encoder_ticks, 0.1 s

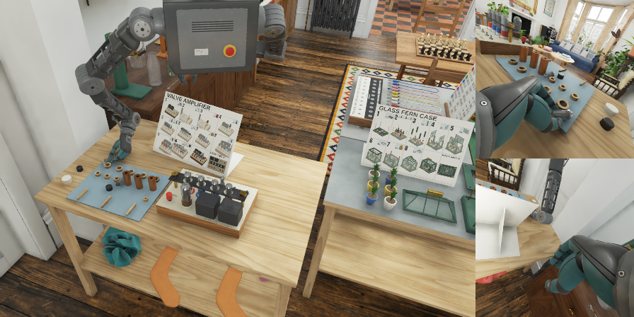R joints 44 22 -73 99 68 -62 -36, 378 76 1054, 0 -1 -100, -17 99 -1, 34, tips 15 22 125, 24 72 126, 7 71 126, -10 40 66. L joints 0 53 -64 79 57 -94 -103, 40 480 841, -35 70 -62, 89 45 0, 7, tips 15 -30 124, 16 -59 125, 7 -44 67, -10 -41 59. Torso joints 597. Base. Camera -1348 141 1936, 76 -15 -63, -17 -98 3
2547,2299,1223,3174,2825,1340,1644,34,15,22,125,24,72,126,7,71,126,-10,40,66,2053,2647,1321,2945,2693,983,879,7,15,-30,124,16,-59,125,7,-44,67,-10,-41,59,597,0,0,2048

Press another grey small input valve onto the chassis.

2547,2299,1223,3173,2825,1341,1644,34,14,22,125,24,72,126,7,71,126,-10,40,66,2051,2654,1322,2957,2695,980,883,0,16,-40,121,17,-50,122,7,-44,65,-10,-42,57,597,0,0,2048
